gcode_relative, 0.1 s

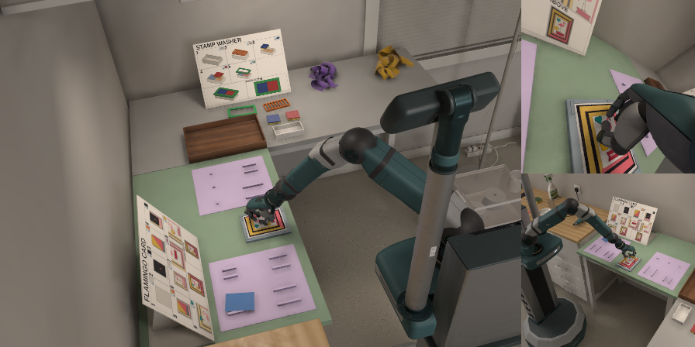R 518 465 28, 1 2 -100, 73 68 2, 2, tips 18 34 107, 18 60 107, 6 43 74. Base. Camera -705 620 1360, 74 -11 -67, -22 -97 -9

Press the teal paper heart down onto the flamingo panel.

G91 G1 X0.5 Y0.7 Z-1.4 A-0.1 B-0.2 C0.1 S10.7
